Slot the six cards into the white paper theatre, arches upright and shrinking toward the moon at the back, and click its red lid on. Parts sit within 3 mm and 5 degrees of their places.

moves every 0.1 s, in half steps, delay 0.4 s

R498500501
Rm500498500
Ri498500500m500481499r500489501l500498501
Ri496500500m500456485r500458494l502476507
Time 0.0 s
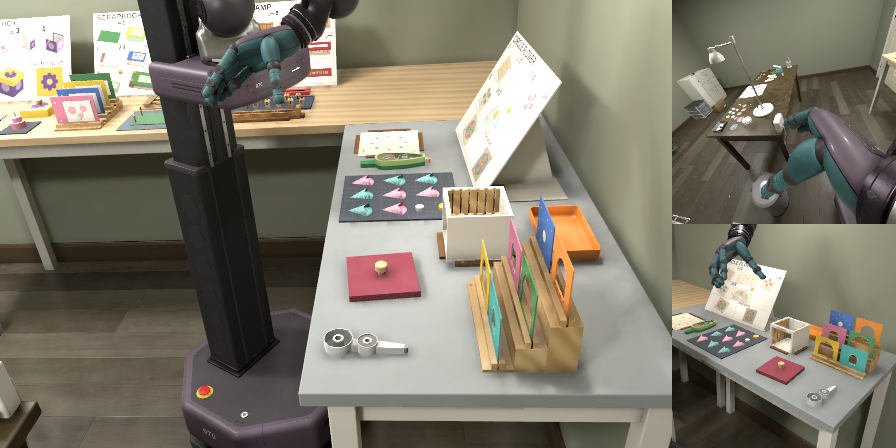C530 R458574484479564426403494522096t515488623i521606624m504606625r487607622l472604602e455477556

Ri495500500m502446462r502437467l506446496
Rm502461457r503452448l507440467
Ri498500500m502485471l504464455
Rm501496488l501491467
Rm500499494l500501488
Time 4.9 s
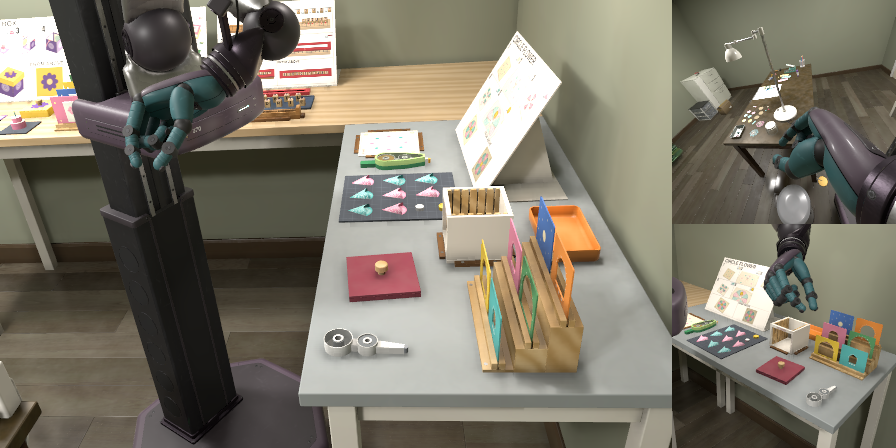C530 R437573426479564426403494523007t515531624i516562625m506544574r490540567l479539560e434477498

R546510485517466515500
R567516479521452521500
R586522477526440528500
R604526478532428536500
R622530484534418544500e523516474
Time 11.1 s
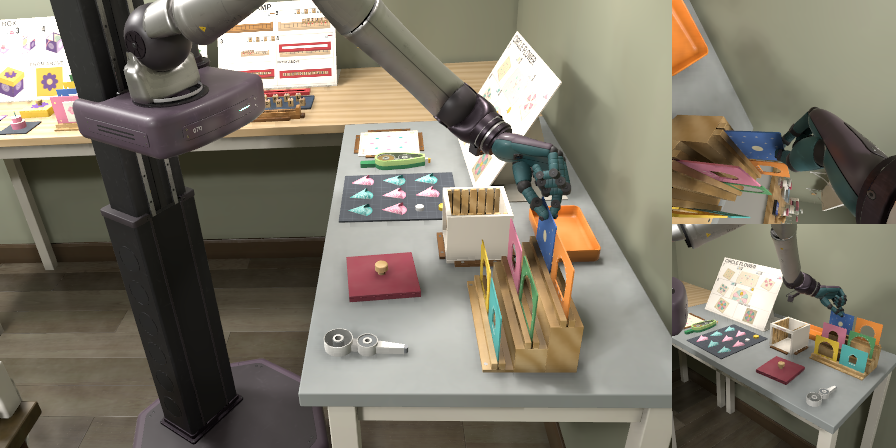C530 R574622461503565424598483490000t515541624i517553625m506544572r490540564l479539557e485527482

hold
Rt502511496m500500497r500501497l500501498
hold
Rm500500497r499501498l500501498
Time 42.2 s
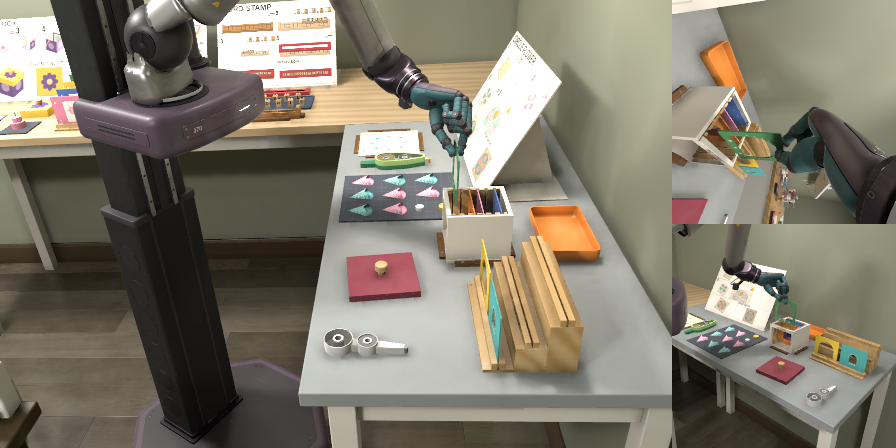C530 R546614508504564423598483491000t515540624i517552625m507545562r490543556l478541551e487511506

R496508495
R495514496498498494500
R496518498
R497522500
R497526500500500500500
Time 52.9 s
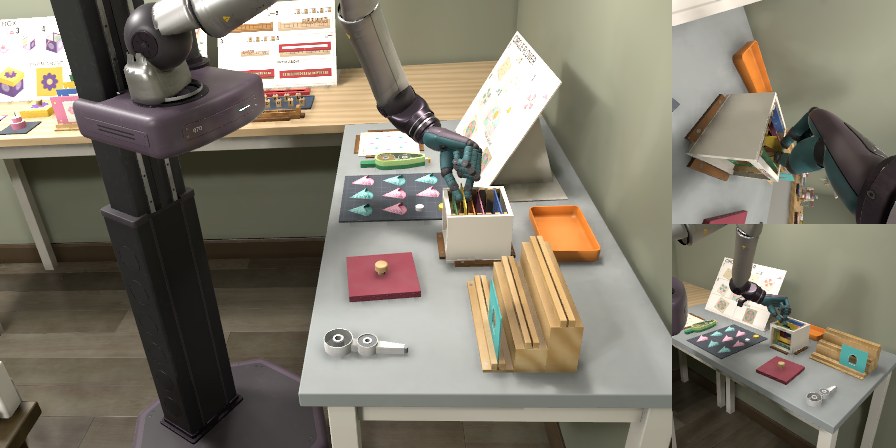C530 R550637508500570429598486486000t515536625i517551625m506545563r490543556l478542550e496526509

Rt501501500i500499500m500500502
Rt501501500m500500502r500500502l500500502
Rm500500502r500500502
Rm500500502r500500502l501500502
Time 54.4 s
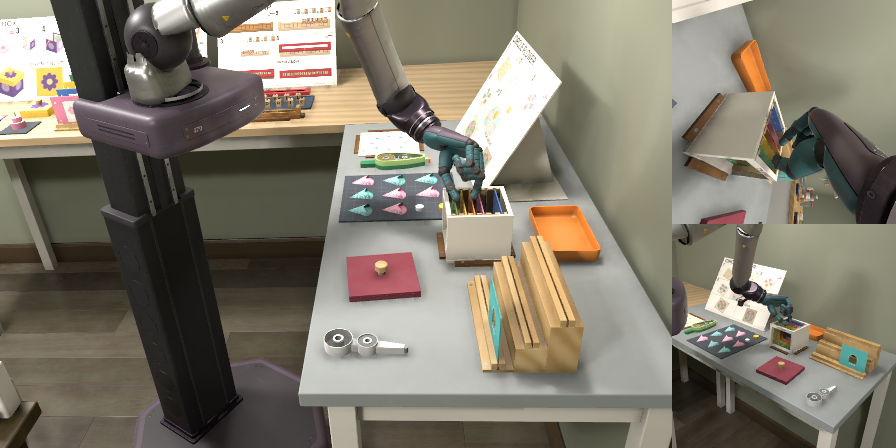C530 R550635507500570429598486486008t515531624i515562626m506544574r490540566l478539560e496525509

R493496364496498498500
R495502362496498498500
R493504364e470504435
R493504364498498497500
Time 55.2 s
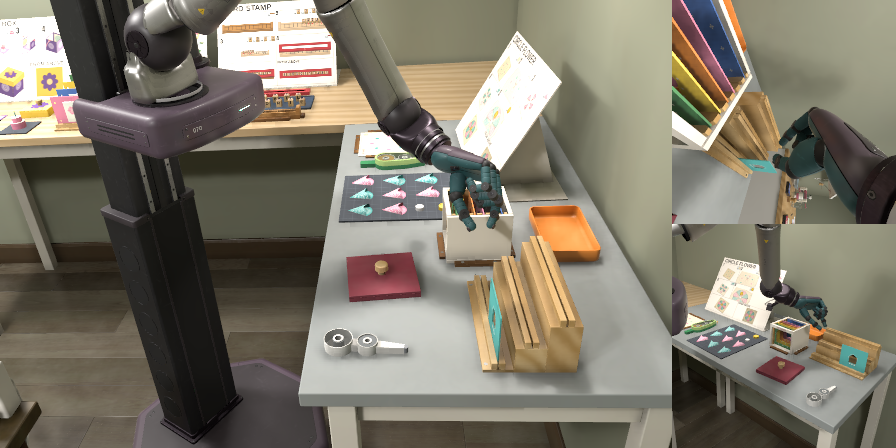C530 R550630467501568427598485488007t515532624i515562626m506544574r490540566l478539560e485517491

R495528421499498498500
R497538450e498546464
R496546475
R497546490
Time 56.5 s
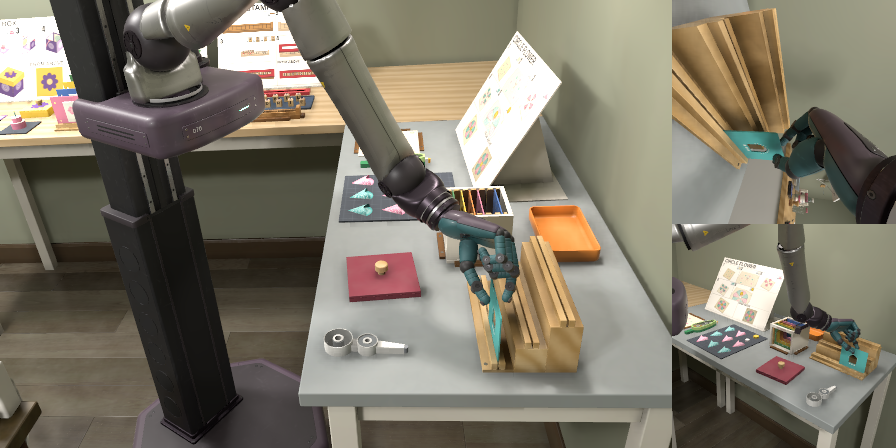C530 R549641435504566425598483490005t515533624i516561626m506544574r490540566l478539560e480529474

Rt499504500
Rt500501499i500497499
Rt501505498i501493498m500500499r500500499l501500499
Rt501509496i501489496m500500497r500500497l501500497
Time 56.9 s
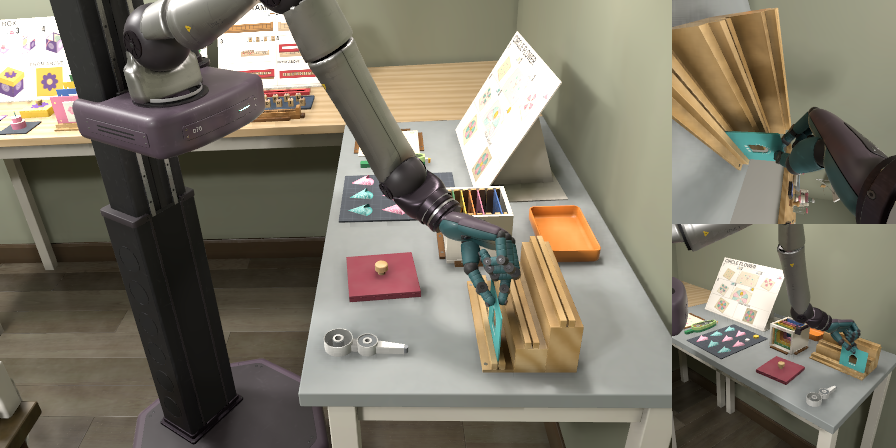C530 R549641435504566425598483490000t515538624i517554626m506544574r490540566l478539560e481530474

Rt501512496i502488495
Ri502489496m500500497r500500497l501500497
Rm500500497r500500497
R497486500m500500497r500500497l500500498
R497464500m500500497r500500497l500500498
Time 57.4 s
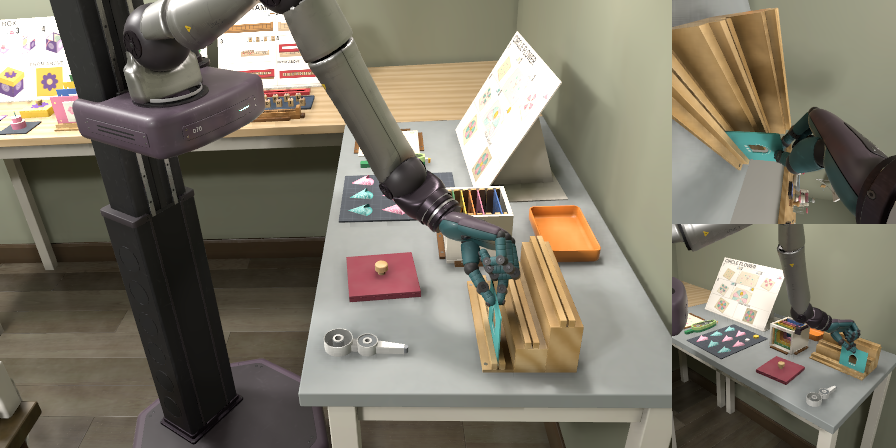C530 R549642435504566425598483490000t515539624i517551625m506544572r490540564l479539558e481530474

R497432500
R499400498m500500497r500501497l500501498
R498378501e461406525
R499368506m500500497l500501498e454400533
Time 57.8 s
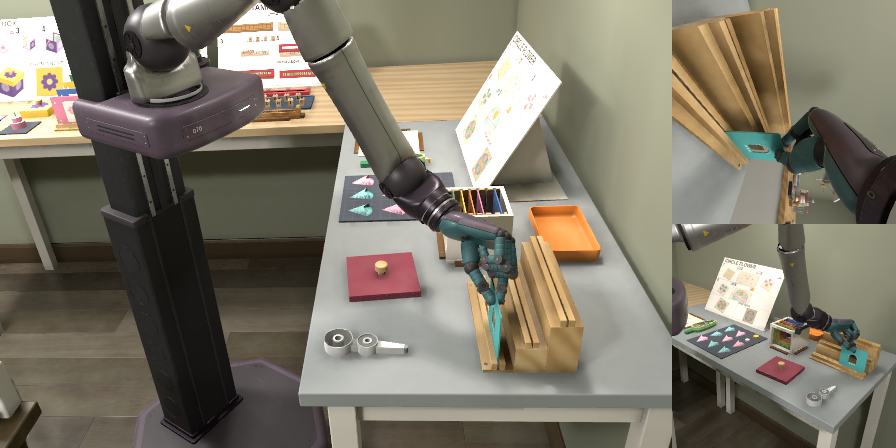C530 R549641435504566425598483490000t515540624i517551626m506544568r490540561l479539555e481530474

R502386529m500501498r499501499
R508422570
R516460606
R519484627r500501499l500501499
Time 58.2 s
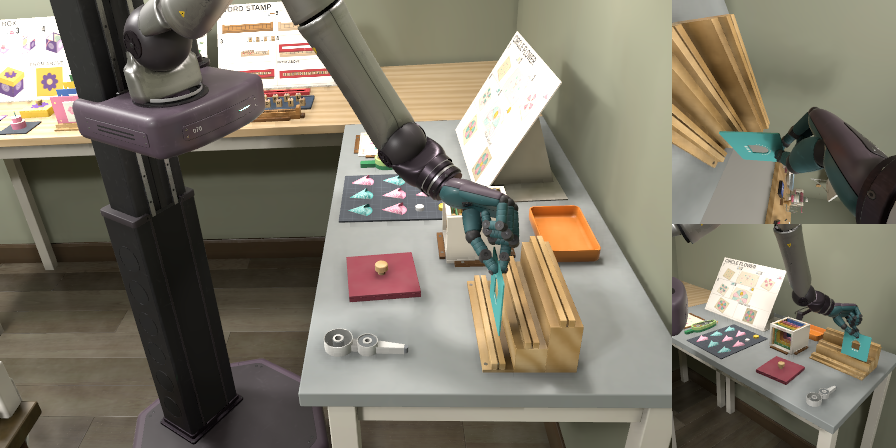C530 R549624435504566425598483490000t515540624i517551626m506544565r491541558l479540553e477518477

R521494633e531496557
R520498634e533502556
R519498632e534506554
R519498632e535508559
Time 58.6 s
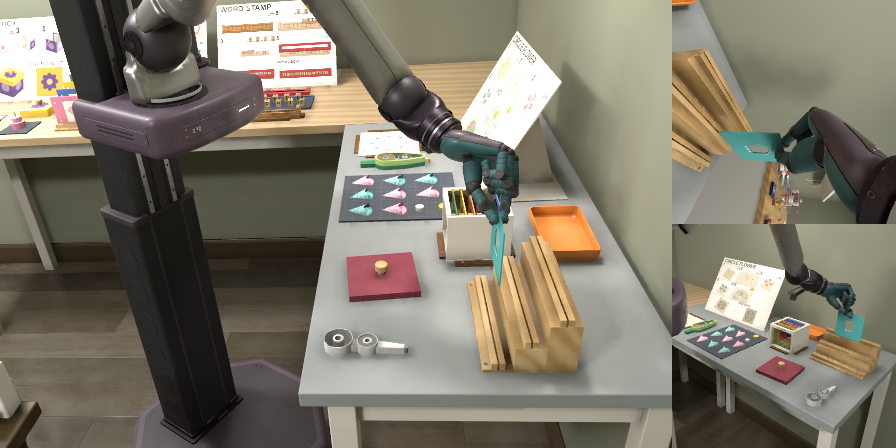C530 R552611450504566425598483491000t515540624i517551626m506545563r490542557l478541551e474505488

R520498634e535512559
R520498634
R519500632
R519500629
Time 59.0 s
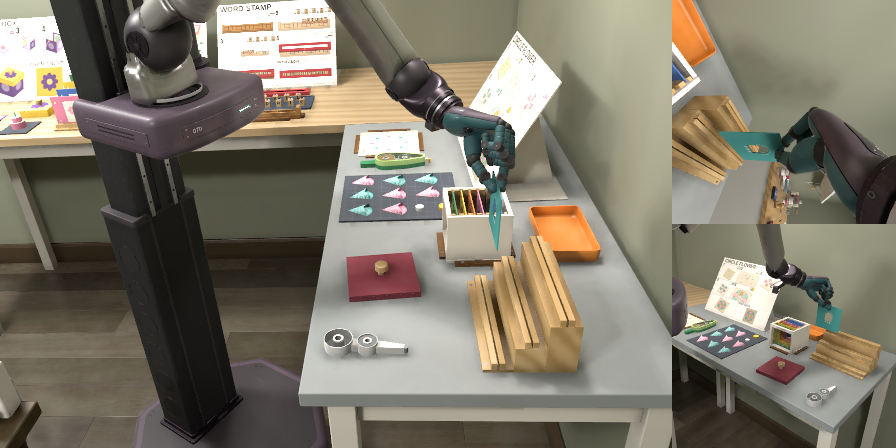C530 R556611472504566425598483490000t515540624i517551626m506545563r490542556l478542551e480505498

R517504613
R512514587
R505518552
R501512524
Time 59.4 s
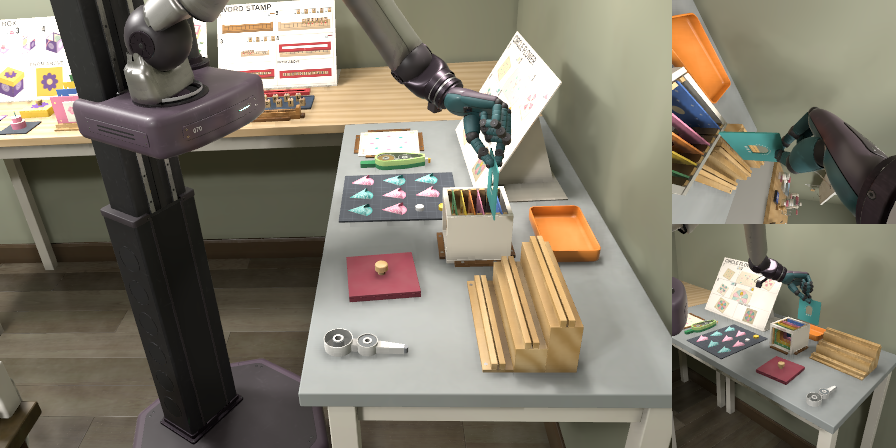C530 R560611495504566425598483490000t515540624i517551626m506545563r490542556l478542551e485507508

hold
hold
hold
R498504501500498497500
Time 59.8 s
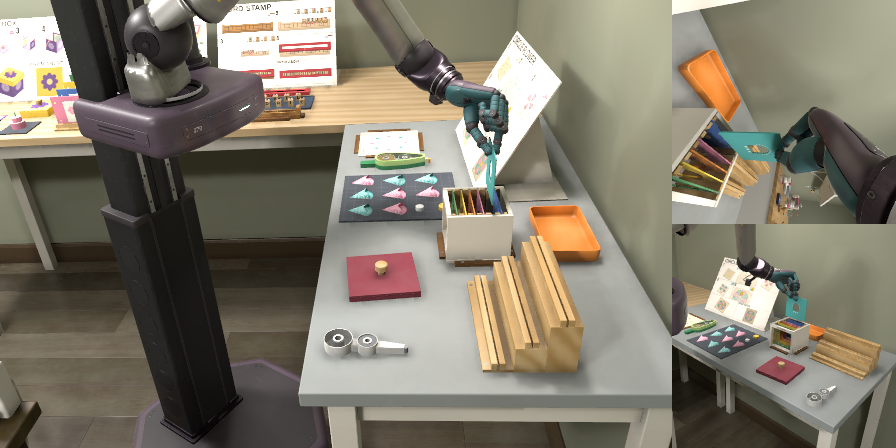C530 R562614507504566425598483490000t515540624i517551626m506545563r490542556l478542551e489511514

R498508501501496494500
R497516500
R497518500
R496522498
R497524500
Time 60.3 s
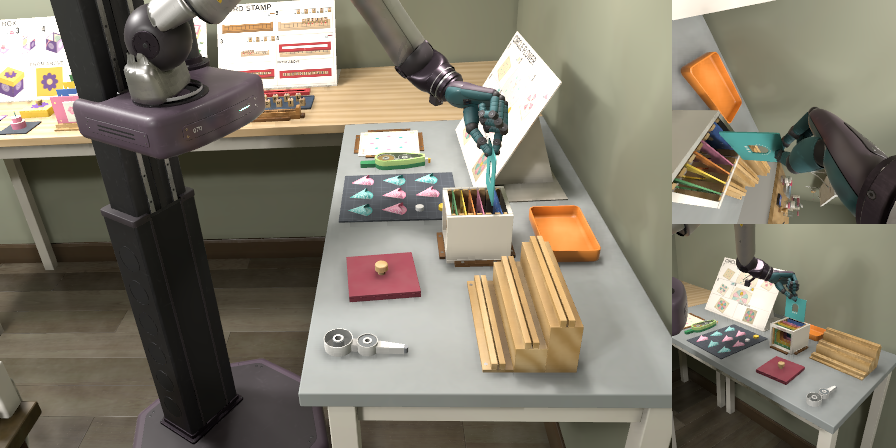C530 R562615507505566425598482491000t515540624i517551626m506545563r490542556l478542551e489512514

R497536500
R497548500
R496568498e529556498
R497578500
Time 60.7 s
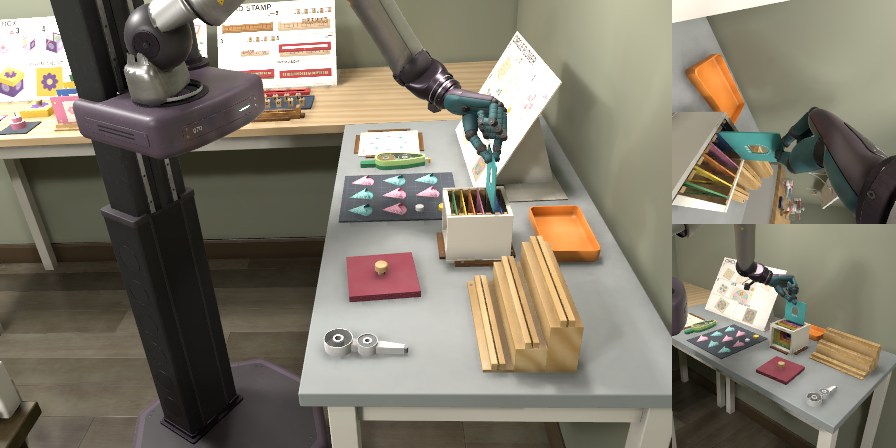C530 R562619507507566425598481492000t515540624i517551626m506545563r490542556l478542551e491514514

R496576498
R497560500
R497536500
hold
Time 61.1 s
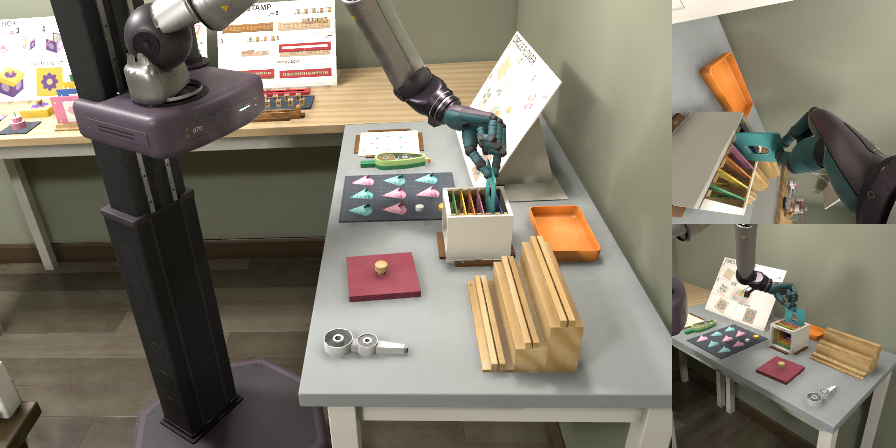C530 R562627507507566425598481492000t515540624i517551626m506545563r490542556l478542551e494519515

R497502500
hold
hold
Rt501505498i501494498
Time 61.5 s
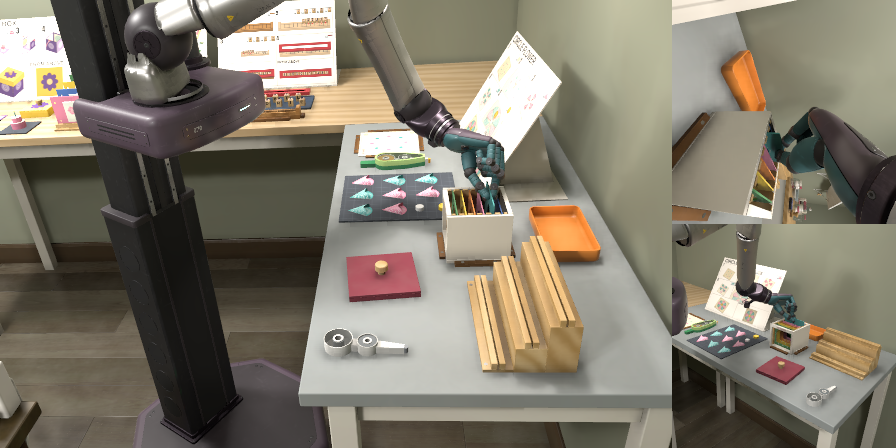C530 R562637507507566425598481492000t515540624i517551626m506545563r490542556l478542551e498529515

R497496500t500499500i500499500
Rt500498500i500502500
Rt500496500i500504500
Rt500492500i498512500m500499503r500499502l500499501
Ri498510499m500499505r500497503l501497503
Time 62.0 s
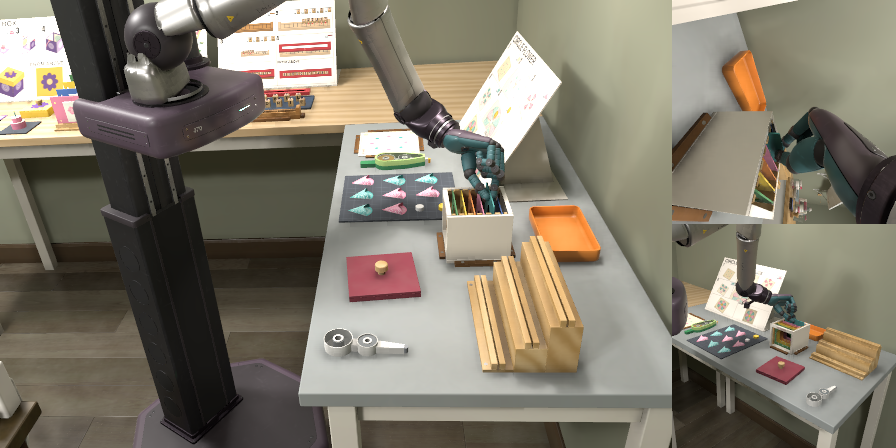C530 R562637507507566425598481492000t515538624i517552626m506545563r490542556l478542551e498529515

Rt500497500i499506500m500499503r500499506l501498505
Rm500498505r500499504
R493486498m500498504r500500503l500500502
R486464495500498500500m500499504r500500502l500500502
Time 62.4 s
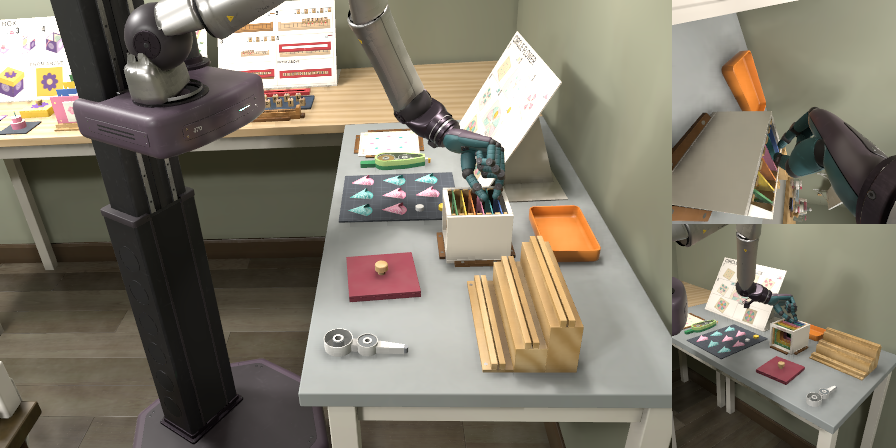C530 R562637507507566425598481492005t515532624i515561625m506544566r490541558l478540552e498529515

R463452485500492503500t501489501i500509500r500500502
R426456469499484508500m500501502r500500502l500500502
R392474455497478512500t500493500r500500502l500500502
R371490448497474515500m500501502r500500502e459442453
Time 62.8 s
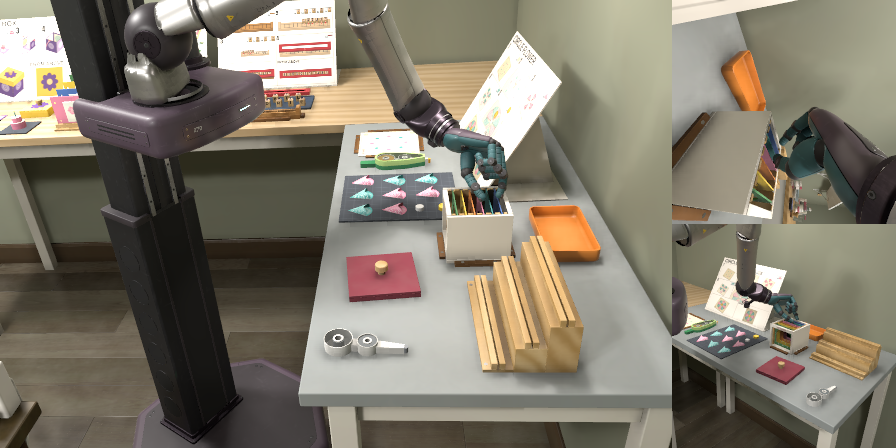C530 R562636507507566425598481492006t515532624i515563626m507542571r490540562l479539556e498529515

R364500445497472515500e461456449
R363506444497470515500l501500501
R367512446497472515500
R371524448495474514500
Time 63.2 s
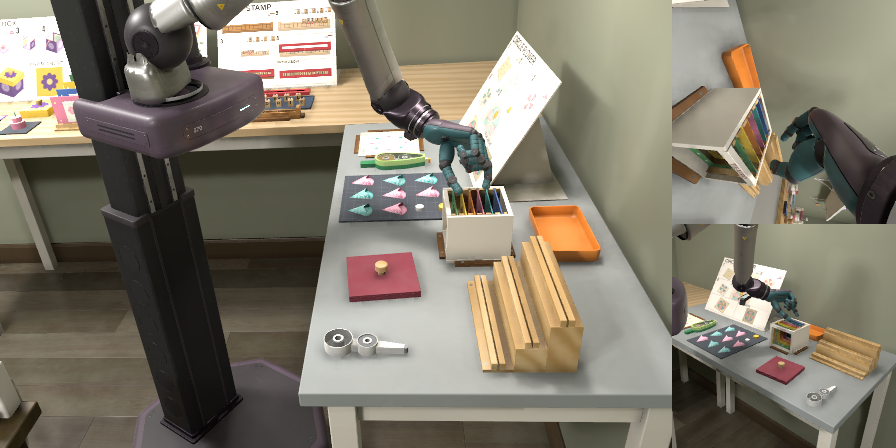C530 R547630501512566426599487504020t515522624i515572626m507543573r490540565l478539559e491515510

R382540452497478512500
R398560460499482508500e514558446
R423570469499490506500e524576449
R447570477
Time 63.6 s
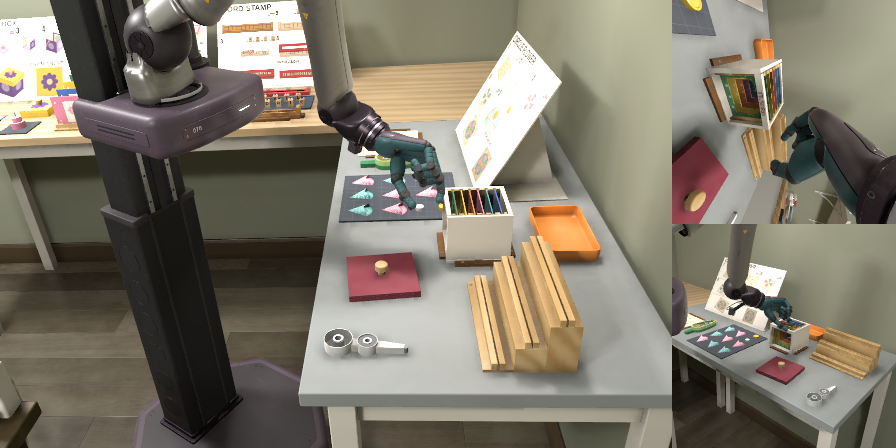C530 R525631492519565427598496521021t515522624i515572626m507543574r490540566l479539560e485511501

R467554487
hold
R492510499
hold
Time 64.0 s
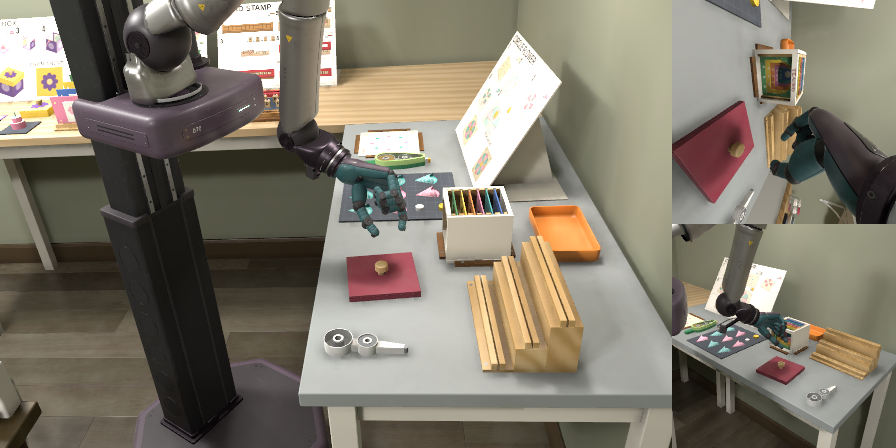C530 R510642486522566428596500529021t515522624i515572626m507543574r490540566l479539560e489522493

hold
hold
hold
hold
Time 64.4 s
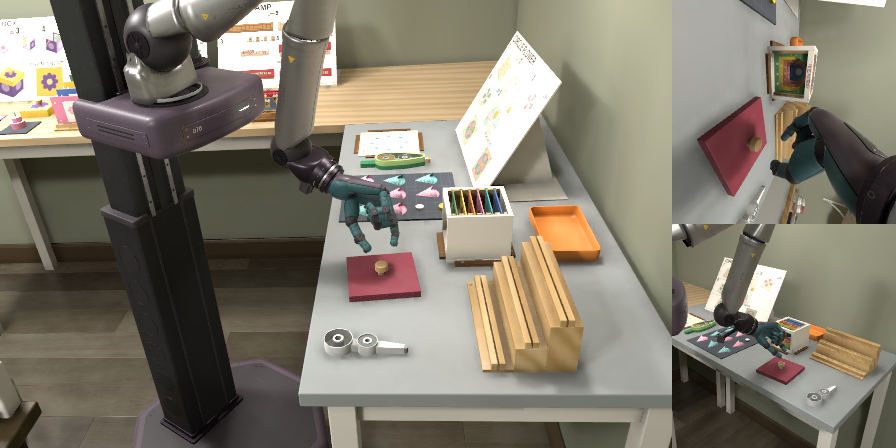C530 R508646485521566428596500528021t515522624i515572626m507543574r490540566l479539560e490527491

R499500498
hold
R499500498
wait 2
R497514500
R497530500
R497542500
R499544498t500505500i500494500
R497542500
R497538500t500505500i500494500
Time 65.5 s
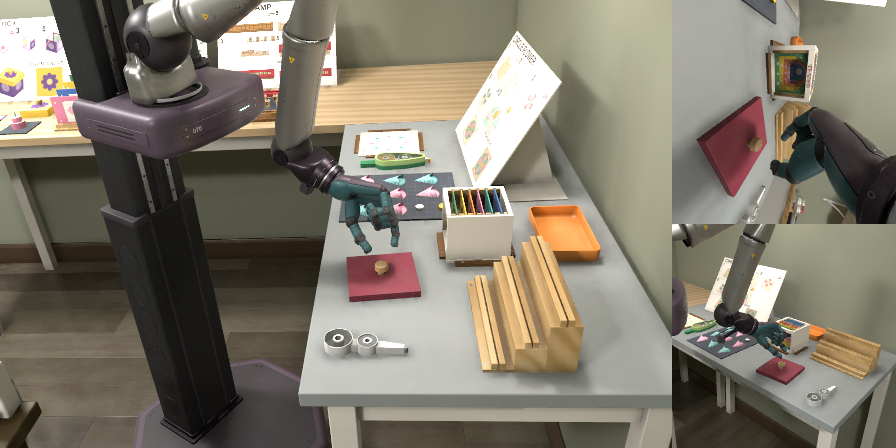C530 R509647485521565428596500528021t515522624i515572626m507543574r490540566l479539560e491529491

R497524500t500504500i500494500
Rt500504500i500494500
R497502500t500499500i500493500
Rt500502500i500496499
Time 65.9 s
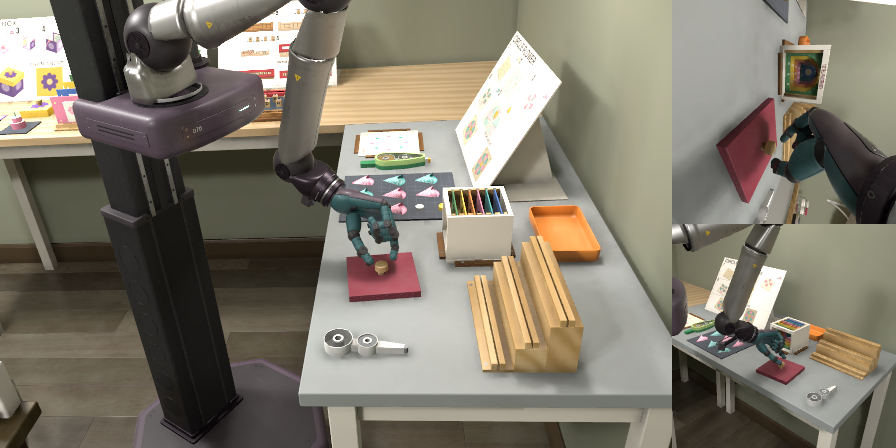C530 R509655485521565427596500528014t515526624i515567626m507543574r490540566l479539560e494537491

Rt501507498i501493497m500500498r500500498l500500499
Rt501511497i501492497m500500497r500500497l500500497
Rm500500497r500500497
Ri501491498m500500497r500500497l501500497
